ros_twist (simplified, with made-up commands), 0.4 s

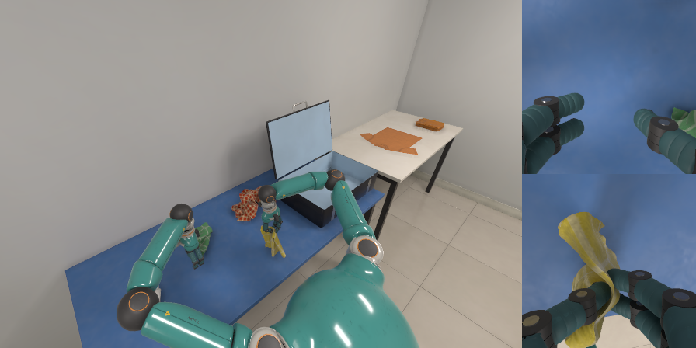R 475 -165 154, 0 -17 -99, -3 -99 17, 0, tips 0 -7 145, 12 5 147, -12 6 147. L 534 202 204, 0 -1 -100, 100 -1 1, 40, tips 0 29 146, 12 -28 147, -12 -28 146. Base. Camera -111 397 1011, 63 -53 -56, -65 -76 -1

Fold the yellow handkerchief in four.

right_twist: {linear: {x: -0.056, y: -0.231, z: -0.011}, angular: {x: -0.49, y: 0.03, z: 0.04}}
right_gripper: {position: 0.000}
right_thumb: {thumb_x: 0.000, thumb_y: 0.000, thumb_z: 0.000}
right_index: {index_x: 0.000, index_y: 0.000, index_z: 0.000}
right_middle: {middle_x: 0.000, middle_y: 0.000, middle_z: 0.000}
left_twist: {linear: {x: 0.000, y: 0.000, z: 0.000}, angular: {x: 0.00, y: 0.00, z: 0.00}}
left_gripper: {position: 0.040}
left_thumb: {thumb_x: 0.000, thumb_y: 0.000, thumb_z: 0.000}
left_index: {index_x: 0.000, index_y: 0.000, index_z: 0.000}
left_middle: {middle_x: 0.000, middle_y: 0.000, middle_z: 0.000}
cmd_vel: {linear: {x: 0.000, y: 0.000}, angular: {z: 0.000}}
